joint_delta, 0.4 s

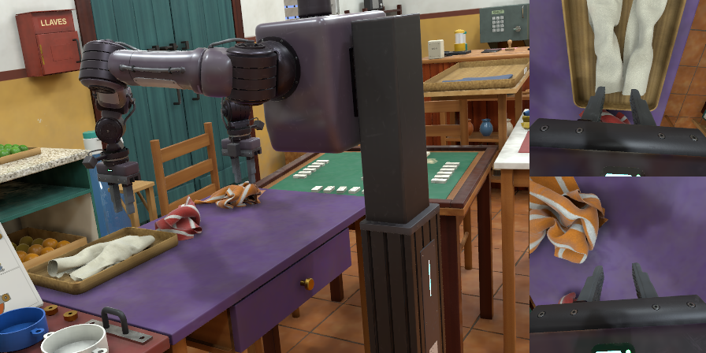R joints 105 43 -122 103 -67 5 58, 471 -216 902, 0 0 -100, -100 0 0, 41. L joints 100 23 -117 74 -70 15 51, 576 157 919, 1 -1 -100, 100 -1 1, 36. Torso joints 749. Base. Camera -643 1170 1341, 58 -78 -24, -81 -58 -11

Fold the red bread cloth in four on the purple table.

R500500500500499501500500 L514490518538484498544500 T499 B500500500
